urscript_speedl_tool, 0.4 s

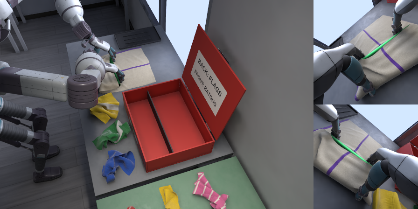R -290 1220 1162, -12 99 -5, 90 13 41, 118, tips 22 -12 152, 29 127 154, 5 125 154. L -355 1222 1359, -12 99 -2, -96 -12 -24, 119, tips 22 13 152, 30 -128 154, 6 -126 154. Base. Camera 1254, 0 78 63, 100 0 0

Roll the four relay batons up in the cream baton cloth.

speedl(in_tool([0.000, 0.005, -0.031, 0.43, 0.01, 0.00]), a=5) # right
rq_move(97) # right
set_thumb([0.001, 0.006, 0.000]) # right
set_index([0.001, -0.006, -0.001]) # right
set_middle([0.000, -0.003, -0.001]) # right
speedl(in_tool([-0.002, -0.006, -0.032, -0.41, 0.01, 0.01]), a=5) # left
rq_move(94) # left
set_thumb([0.000, -0.007, 0.000]) # left
set_index([-0.002, 0.005, -0.001]) # left
set_middle([0.000, 0.004, 0.000]) # left
set_base([0.000, 0.000, 0.000])
